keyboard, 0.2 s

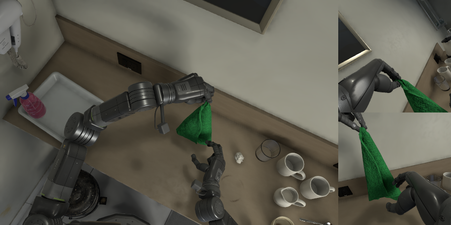R 186 1058 303, -39 56 73, 75 -27 60, 54, tips 15 12 124, 24 81 125, 6 81 125, -10 40 66, -21 39 60. L 171 842 410, 59 79 18, -75 61 -24, 0, tips 16 -37 126, 26 -50 126, 8 -52 127, -10 -42 56, -22 -42 51. Camera 1258, 6 92 39, 100 -6 0

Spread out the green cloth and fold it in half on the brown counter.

R> x1
